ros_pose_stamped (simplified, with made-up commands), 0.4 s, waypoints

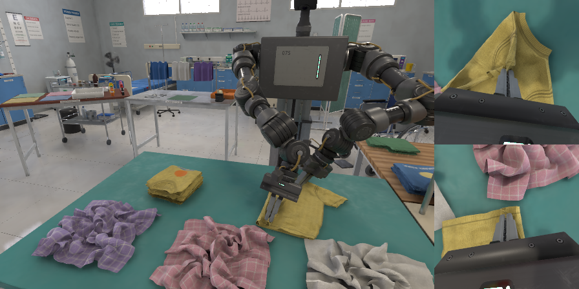R 694 -57 806, 37 -24 -90, -14 -97 20, 2. L 483 29 809, 0 -50 -87, -50 75 -43, 3. Base. Camera 1306 -47 1277, -89 -25 -37, -27 96 0
right_pose: {position: {x: 0.6936, y: -0.0569, z: 0.8058}, orientation: {x: 0.973, y: -0.049, z: 0.197, w: 0.113}}
right_gripper: {position: 0.0023}
left_pose: {position: {x: 0.4829, y: 0.0288, z: 0.8086}, orientation: {x: 0.251, y: -0.933, z: 0.250, w: 0.066}}
left_gripper: {position: 0.0029}
base: {forward: 0.0000, left: 0.0000, turn_left: 0.000}

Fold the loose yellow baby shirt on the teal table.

right_pose: {position: {x: 0.6934, y: -0.0606, z: 0.8108}, orientation: {x: 0.972, y: -0.046, z: 0.197, w: 0.117}}
right_gripper: {position: 0.0000}
left_pose: {position: {x: 0.4814, y: 0.0217, z: 0.8191}, orientation: {x: 0.236, y: -0.936, z: 0.251, w: 0.064}}
left_gripper: {position: 0.0000}
base: {forward: 0.0001, left: 0.0000, turn_left: -0.001}
